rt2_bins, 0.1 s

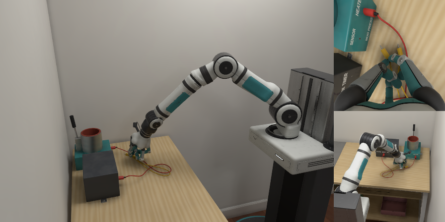R 724 -286 42, 40 -32 -86, -67 53 -51, 39, tips 0 28 100, 8 -2 147, 16 22 108, -16 21 108, -9 -1 147. Base. Camera 906 969 773, -26 -89 -37, -96 28 -1

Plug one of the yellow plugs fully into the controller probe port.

0 128 128 129 128 128 128 193 128 128 128 128 128 128 128 128 128 128 128 128 128 128 128 128 128 128
